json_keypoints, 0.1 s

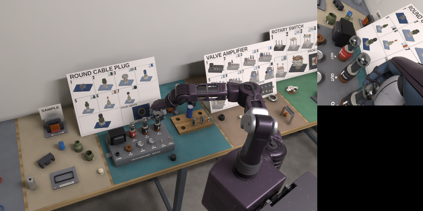R 572 -97 122, 1 3 -100, 83 56 3, 20, tips 12 21 104, 20 54 106, 4 55 105, -8 36 47, -18 35 42. Base. Camera -213 533 1162, 56 -45 -69, -60 -80 4
{"arm": {"points": [570.1, -99.6, 241.5, 555.1, -107.8, 121.1, 588.7, -85.3, 122.1], "thumb": [11.8, 21.4, 104.1], "index": [20.5, 53.9, 105.7], "middle": [4.1, 55.0, 104.7], "ring": [-8.2, 36.2, 47.1], "little": [-18.3, 35.2, 42.4]}, "base": [0.0, 0.0, 0.000]}

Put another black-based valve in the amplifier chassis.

{"arm": {"points": [571.1, -100.0, 235.8, 560.7, -104.7, 115.6, 582.0, -90.5, 116.0], "thumb": [15.0, 50.5, 93.2], "index": [17.5, 37.1, 99.7], "middle": [4.5, 42.1, 99.7], "ring": [-8.2, 36.4, 47.1], "little": [-17.9, 34.8, 42.6]}, "base": [0.0, 0.1, 0.000]}
